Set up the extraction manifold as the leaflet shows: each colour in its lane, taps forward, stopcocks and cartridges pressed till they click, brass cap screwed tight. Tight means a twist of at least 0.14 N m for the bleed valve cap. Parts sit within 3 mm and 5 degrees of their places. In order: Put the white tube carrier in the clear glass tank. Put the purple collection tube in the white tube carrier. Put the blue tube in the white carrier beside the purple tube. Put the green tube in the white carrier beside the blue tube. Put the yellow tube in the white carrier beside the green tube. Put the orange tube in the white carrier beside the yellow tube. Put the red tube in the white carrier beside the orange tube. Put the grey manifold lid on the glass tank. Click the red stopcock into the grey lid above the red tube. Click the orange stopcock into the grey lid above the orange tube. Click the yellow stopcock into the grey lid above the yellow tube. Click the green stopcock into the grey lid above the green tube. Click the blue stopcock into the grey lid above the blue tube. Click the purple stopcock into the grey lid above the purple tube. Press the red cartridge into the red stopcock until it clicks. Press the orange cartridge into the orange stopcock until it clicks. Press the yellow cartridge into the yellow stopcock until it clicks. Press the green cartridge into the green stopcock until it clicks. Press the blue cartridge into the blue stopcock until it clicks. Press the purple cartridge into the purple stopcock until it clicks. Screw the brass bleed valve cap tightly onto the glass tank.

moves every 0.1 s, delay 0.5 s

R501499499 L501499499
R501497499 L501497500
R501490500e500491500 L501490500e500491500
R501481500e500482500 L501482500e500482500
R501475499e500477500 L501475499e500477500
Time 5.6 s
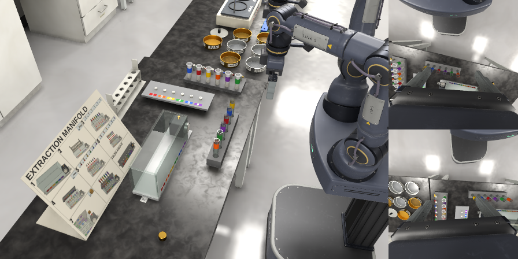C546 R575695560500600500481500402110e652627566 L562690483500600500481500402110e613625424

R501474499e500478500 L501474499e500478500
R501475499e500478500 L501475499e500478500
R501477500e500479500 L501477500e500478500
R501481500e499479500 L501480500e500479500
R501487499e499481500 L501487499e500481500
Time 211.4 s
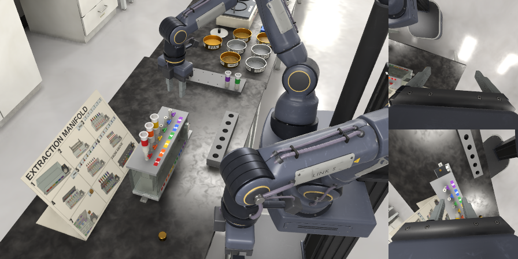C546 R489707499500600500574500432042e554624536 L520674337500600500492500400110e594612362

R532516544500518500500
R532517543500517500500
R532518543500517500500
R532518544501517500500
R531518544501517500500
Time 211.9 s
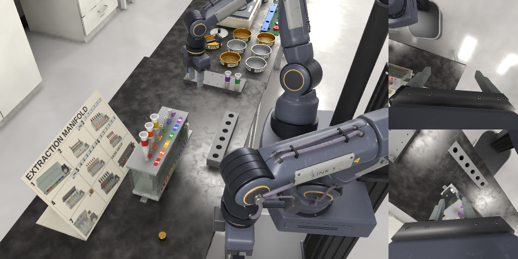C546 R506715522500600500548500412042e573617538 L520674337500600500492500400110e594612362

R531520543500517500500
R530520542500516500500
R531521543500517500500
R530522542500517500500
R530523541501516500500e502511518
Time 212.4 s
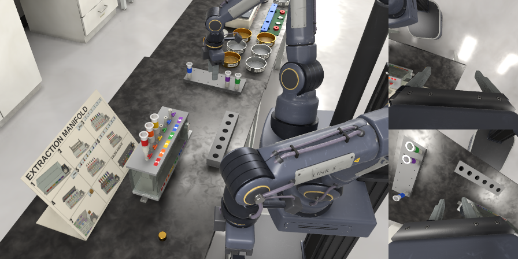C546 R523725545500600500517500402042e582615536 L520674337500600500492500400110e594612362

R530525541501516499500e503514521
R529527539500516500500
R525528535500514500500
R519526526501510500500
R511522515501506500500
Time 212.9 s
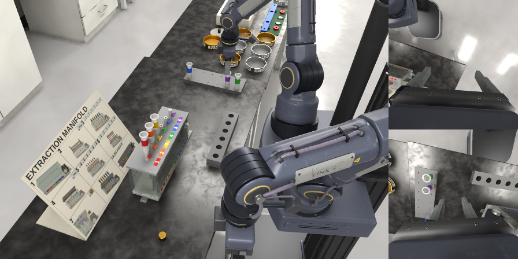C546 R539736567500600499487499401042e583618542 L520674337500600500492500400110e594612362

R506513506
hold
hold
hold
hold
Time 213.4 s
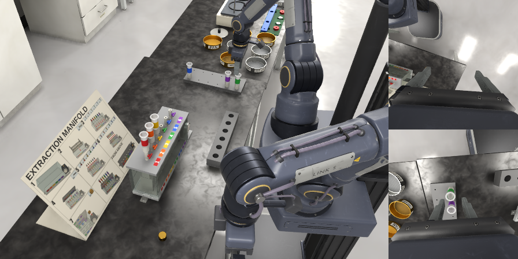C546 R550751583500600499466499406042e583628553 L520674338500600500492500400110e594612362

hold
hold
R500500499
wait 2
R500499500
hold
R500503500
R501511500500501500500
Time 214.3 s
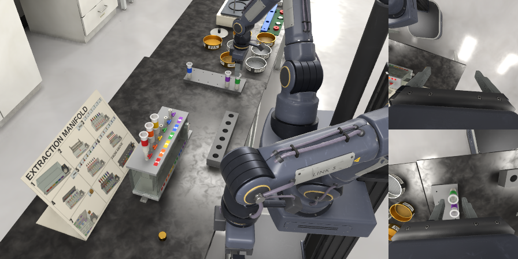C546 R550752583500600500466500406042e583628554 L520674338500600500492500400110e594612362

R501516500
R501517500
R501513500
hold
R500500500
hold
R500499499500500500460
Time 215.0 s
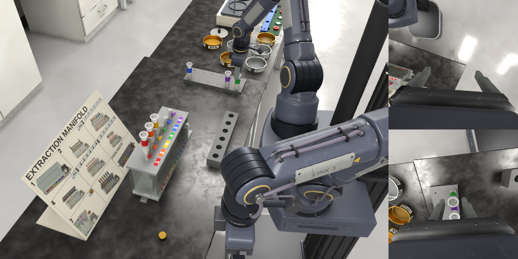C546 R550757584500600500465500406042e581632557 L520674338500600500492500400110e594612362

R501499499500500500460
R501500500500500500460
R501500500
hold
R500499499500500500471
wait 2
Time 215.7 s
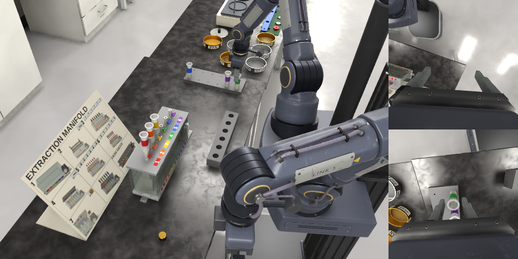C546 R550759584500600500465500406042e580633558 L520674338500600500492500400110e594612362

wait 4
R501486500
R501470500
R501457499
R500452498
R495453492500497500500
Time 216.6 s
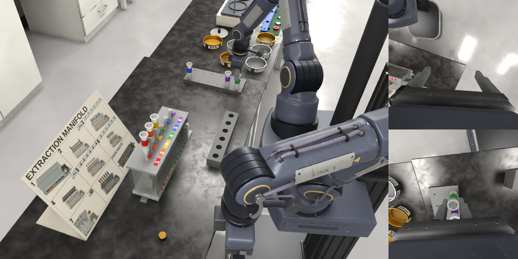C546 R550759584500600500465500406027e580633558 L520674338500600500492500400110e594612362

R488458484500493500500
R481464474500488500500
R475467466500485500500
R472469461500483500500
R472472460499483500500
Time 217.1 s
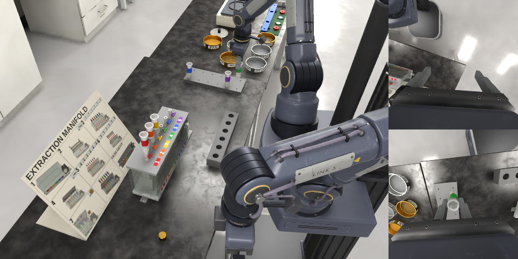C546 R549738582500600500466500406027e585621545 L520674338500600500492500400110e594612362

R470473458499482500500
R470475458499482500500
R470476458500482500500
R469477458500482500500
R469478458499482500500
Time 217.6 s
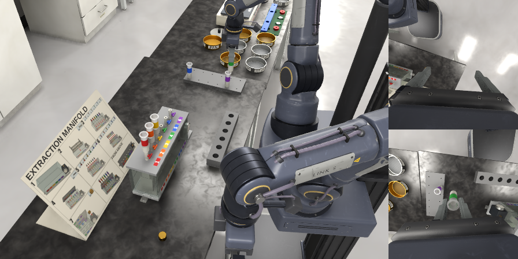C546 R536721565500600501492501400027e587613532 L520674337500600500492500400110e594612362

R469480458499482500500
R469480458500481501500
R469481458500481501500e481509515
R469481457499481500500
R469483458499482500500
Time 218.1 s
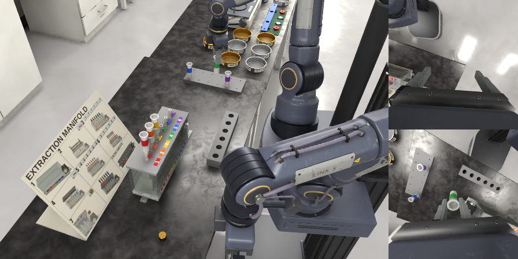C546 R520708542501600500526500403027e587612530 L520674337500600500492500400110e594612362

R468483456500481500500
R469485456500481500500
R468485456500481500500
R468486456500481501500
R469489456499481501500
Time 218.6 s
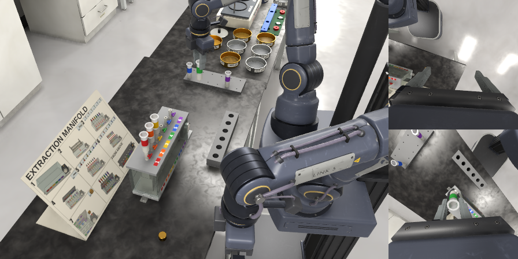C546 R502698520500600500557500418027e575616537 L520674337500600500492500400110e594612362

R469491455499480501500
R470495458500481500500
R473501462500484500500
R481511474500489501500e471517487
R490520486500493501500
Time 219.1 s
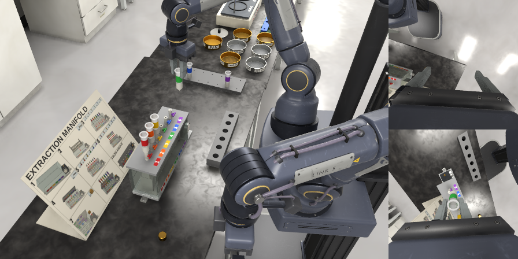C546 R485691496500600500582500443027e552624536 L520674337500600500492500400110e594612362

R497529495
R500534499
R501534501
R502528501
R502516501
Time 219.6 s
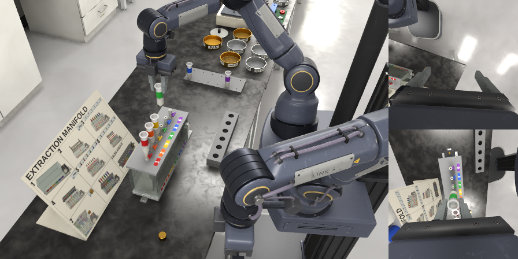C546 R472694480500600501594500466027e534633528 L520675337500600500492500400110e595612362

R501505501
hold
hold
hold
hold
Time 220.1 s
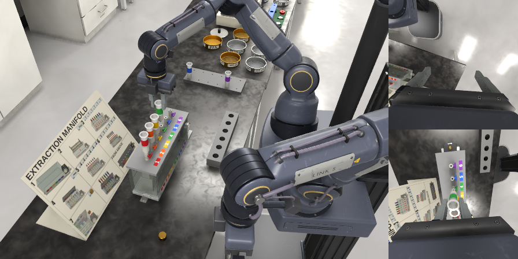C546 R472710479500600500594500466027e531637529 L520675337500600500492500400110e595612362

R502499501
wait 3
R501504501
R501508501
R501509501
R501507501499500501500
R501506500
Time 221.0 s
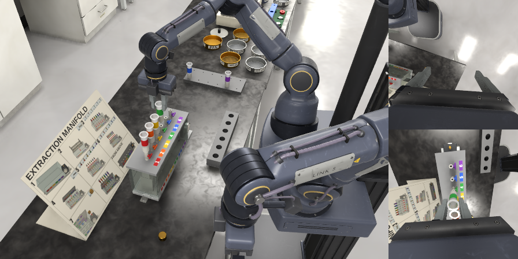C546 R472710480500600500594500466027e531637529 L520675337500600500492500400110e594612362

R501507500
R501509500500500500500
R501510500
R501509500
hold
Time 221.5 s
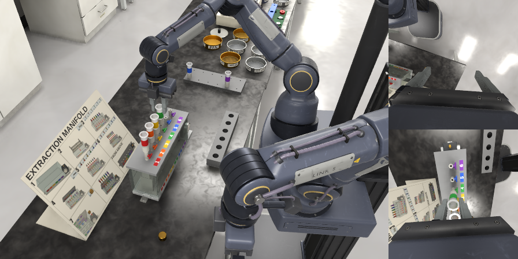C546 R472713480500600500594500466027e531638530 L520674337500600500492500400110e594612362

hold
R501502501
R501498501
hold
hold
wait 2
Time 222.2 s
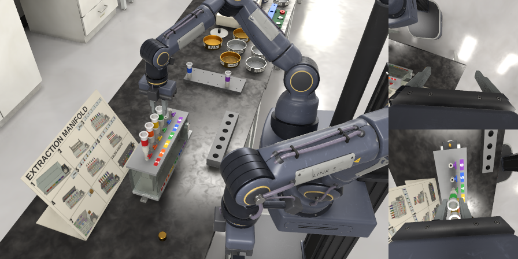C546 R472715479499600500594500466027e530639530 L520675337500600500492500400110e594612362

R502498500500500500510
hold
hold
R501498501
hold
